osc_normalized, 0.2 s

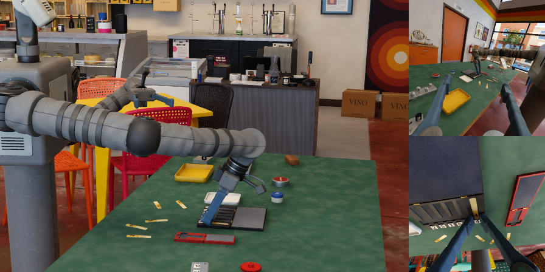R 549 -108 24, -45 5 -89, -10 -100 0, 15. L 324 474 245, 46 -89 -7, -88 -46 5, 124. Camera 608 -1700 659, -4 97 -24, 100 4 0

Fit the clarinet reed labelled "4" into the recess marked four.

[-0.025, 0.046, 0.103, -0.007, -0.030, -0.070, 0.76, 0.000, 0.000, 0.000, 0.000, 0.000, 0.000, -1.00]
